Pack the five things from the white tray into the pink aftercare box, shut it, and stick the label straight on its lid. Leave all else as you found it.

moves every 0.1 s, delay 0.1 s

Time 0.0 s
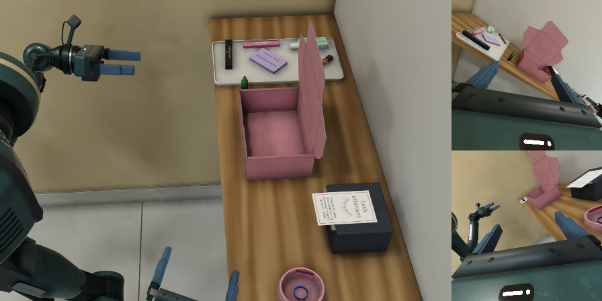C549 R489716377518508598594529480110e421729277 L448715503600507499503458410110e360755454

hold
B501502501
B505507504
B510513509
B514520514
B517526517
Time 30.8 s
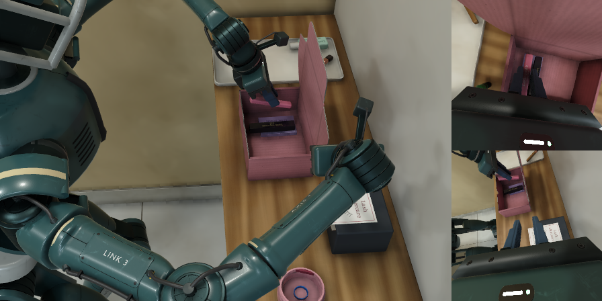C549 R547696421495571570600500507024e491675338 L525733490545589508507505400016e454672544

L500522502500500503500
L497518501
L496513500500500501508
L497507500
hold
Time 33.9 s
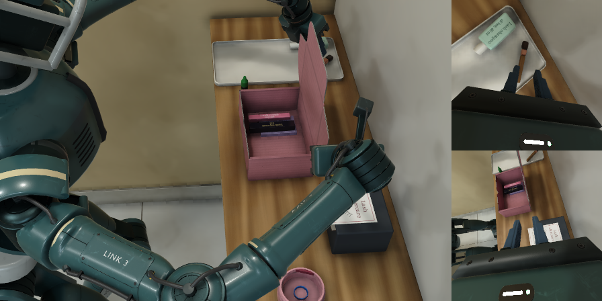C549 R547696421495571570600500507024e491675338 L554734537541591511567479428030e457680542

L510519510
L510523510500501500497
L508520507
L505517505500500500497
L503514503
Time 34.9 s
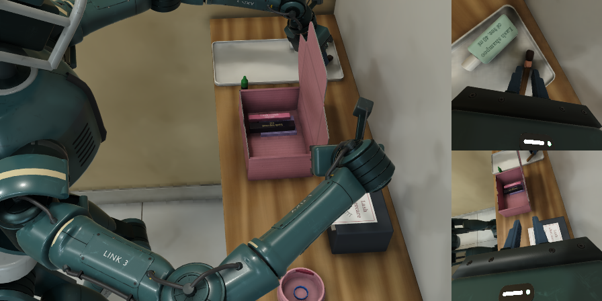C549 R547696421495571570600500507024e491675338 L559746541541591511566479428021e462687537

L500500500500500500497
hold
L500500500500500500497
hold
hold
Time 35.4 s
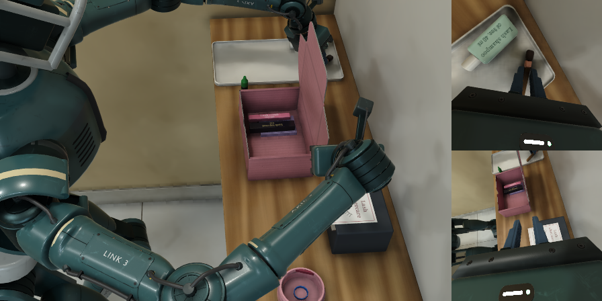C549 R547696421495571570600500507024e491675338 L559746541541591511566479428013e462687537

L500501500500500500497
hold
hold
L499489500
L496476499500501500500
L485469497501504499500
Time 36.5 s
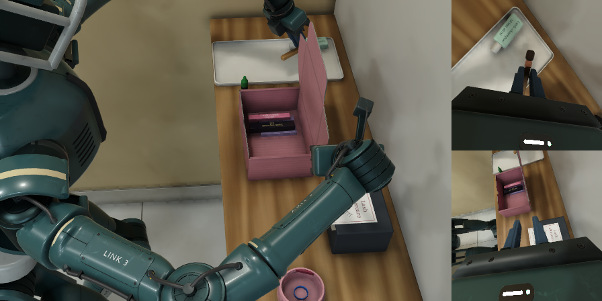C549 R547696421495571570600500507024e491675338 L542730538544589509554482418012e445678552

L465485468503512499500e478492512
L475489459503512499500
L486494453503511500500
L494498449503509500500
L499500448502507500500
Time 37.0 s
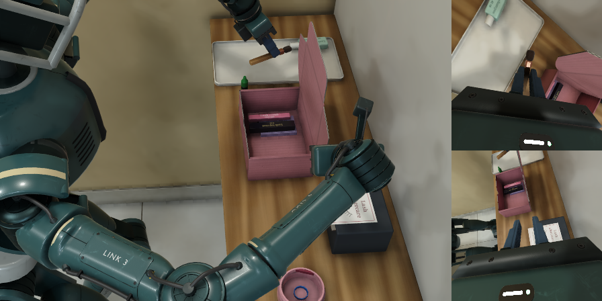C549 R547696421495571570600500507024e491675338 L526723523547588506537486408012e436673557

L502501449502507500500e525492482
L503501450502507499500
L503501449502507499500
L503502449501507500500
L503502450501506500500
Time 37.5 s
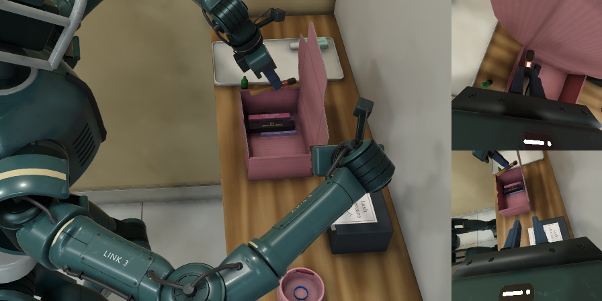C549 R547696421495571570600500507024e491675338 L527723495549587503523490403012e450670547

L503502450502506499500
L503501450502507499500
L502501454502506499500e521495469
L502501460501505499500
L501500476
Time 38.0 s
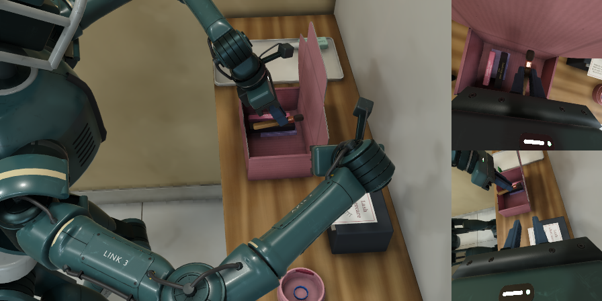C549 R547696421495571570600500507024e491675338 L528724468550587500511493401012e464669531

L500500492500502500500
hold
L500500501500500500500
hold
L500502500
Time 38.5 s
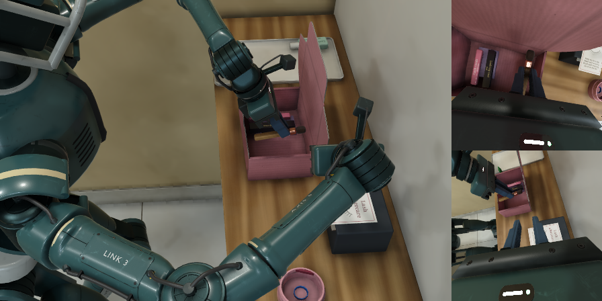C549 R547696421495571570600500507024e491675338 L529725460550586499507494400012e466669527

L501510500500500502500
L501520500500500505500
L501527499499500506500
L501529499499500507500
L501529499500501507500
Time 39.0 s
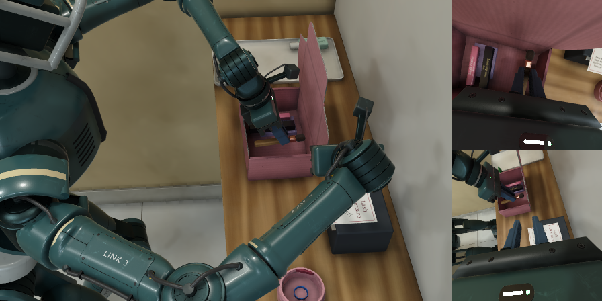C549 R547696421495571570600500507024e491675338 L529730460546589499508495400012e468673526

L501528499500501506500
L501525499499500505500
L500520499499500504509
L500511499
L500504500500500501500
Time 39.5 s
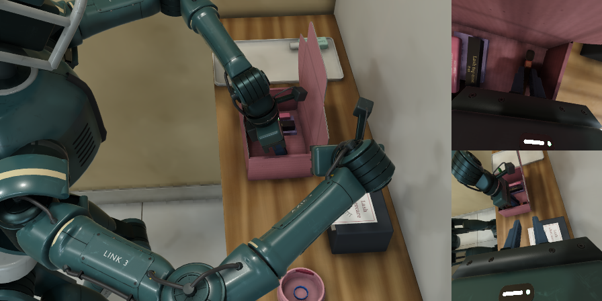C549 R547696421495571570600500507024e491675338 L529746459535593497508494400016e470680523

hold
hold
L500499500
hold
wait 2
L500486500501500497500
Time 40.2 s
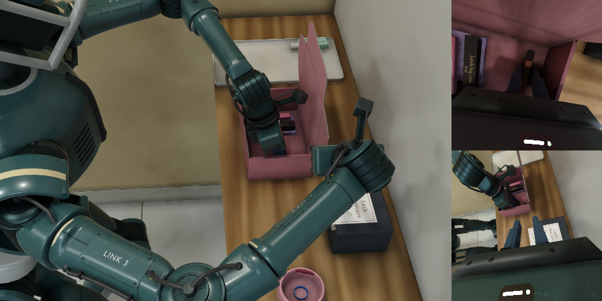C549 R547696421495571570600500507024e491675338 L529747459535594497508494400021e470681523

L500470500501500495500e496481505
L500460501500500493500e495477506
L500459505500500493503e493477508
L501468520501500493500
L502479537501499494507
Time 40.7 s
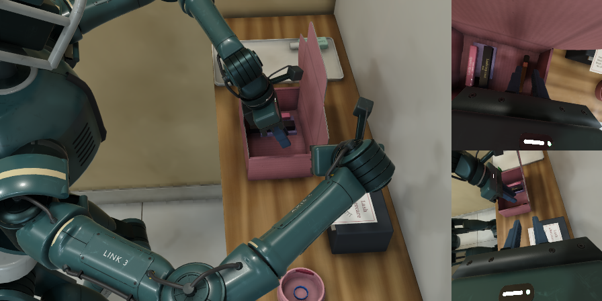C549 R547696421495571570600500507024e491675338 L530732460543590498507494400022e468672525

L503490548501499495500
L503497551501499495504
L502500553501499496500
L502500553501500496504
L503500553502499496500e471504528
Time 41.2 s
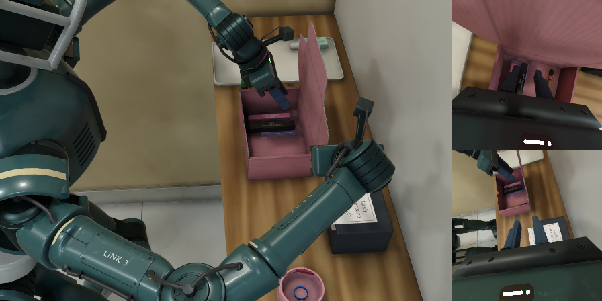C549 R547696421495571570600500507024e491675338 L531726487552585501508495400036e455672543

L502500552502499496504e471501524
L503499553501499496500
L502499554501499496504
L503499554501499495500
L503500552501499495504
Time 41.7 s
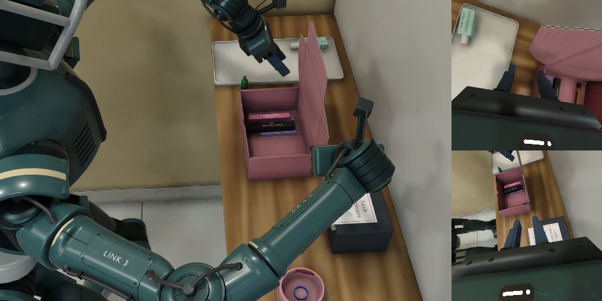C549 R547696421495571570600500507024e491675338 L532725516559581503509497400045e439674556

L504501552501499495500
L506501551501499495500e481505509
L510503550502499495500e486503506
L515505548502498493503e493504503
L521508543502498492500
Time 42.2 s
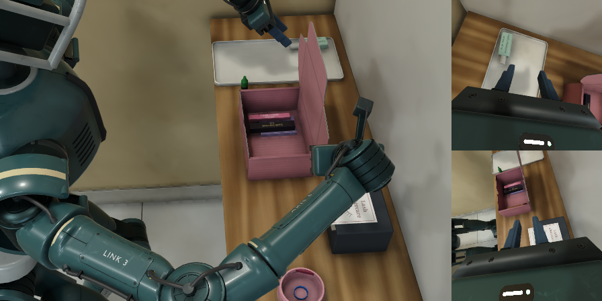C549 R547696421495571570600500507024e491675338 L535726541565576505510498401049e427678562

L526511538502498491500
L526511530502498492500
L522509522502498493500
L513504511
hold
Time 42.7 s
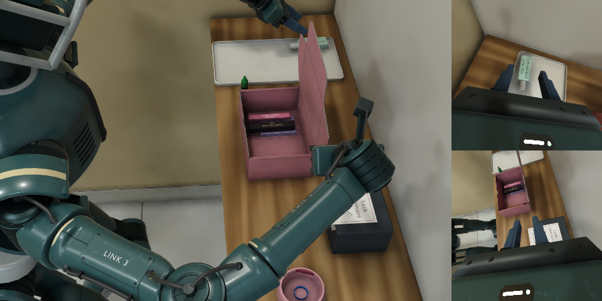C549 R547696421495571570600500507024e491675338 L547732560575565510514500401052e431682560

L500499500
hold
L501502500500500500497
L506511499
L511521499
L511525499500500500497
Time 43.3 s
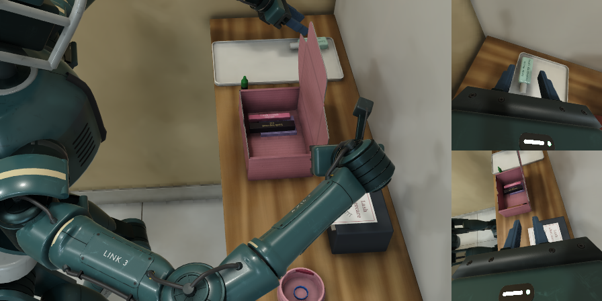C549 R547696421495571570600500507024e491675338 L549733560576564510513500401049e433683560

L509522499
L507518500500500499497
L504514500
L502508500500500500500
hold
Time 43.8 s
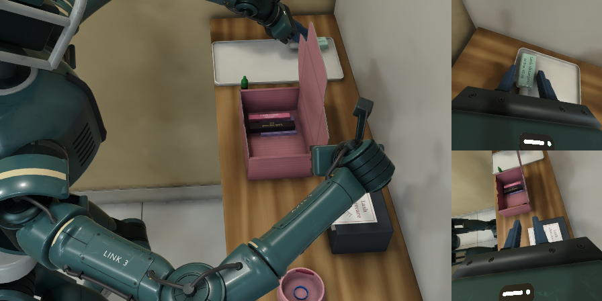C549 R547696421495571570600500507024e491675338 L553745560576564510513500401043e439688557

hold
L500500500500500500497
hold
L500500500500500500497
hold
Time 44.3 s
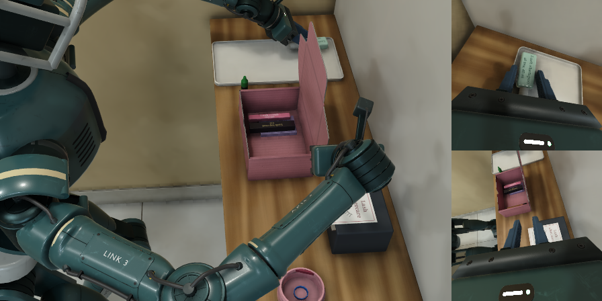C549 R547696421495571570600500507024e491675338 L553745560576564510513500401040e439689556

L500500500500500500497
hold
L500500500500500500497
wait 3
L499488500
L497476498
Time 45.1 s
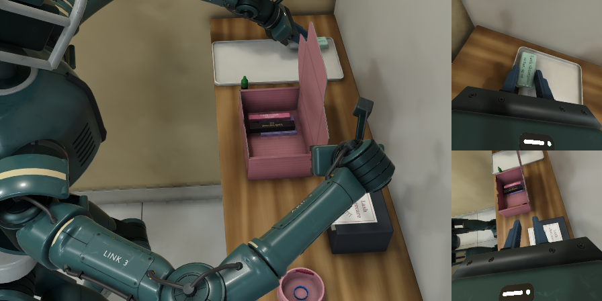C549 R547696421495571570600500507024e491675338 L553745560576564510513500401033e439689556

Re500499500 L489470489500500501500e489483507
L479472479500501503500
L471474471500501504500
L467477467499501505500
L466479465499501505500
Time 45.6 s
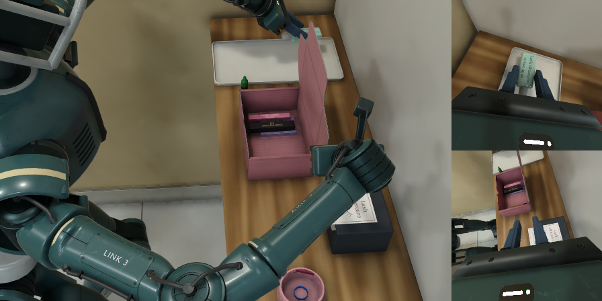C549 R547696421495571570600500507024e491675338 L545731552574567510513500401033e431682560

L467480464499501505500
L469481462500501505500
L472484459500501505500
L477489455499501505500e505488497
L483492451499501506500
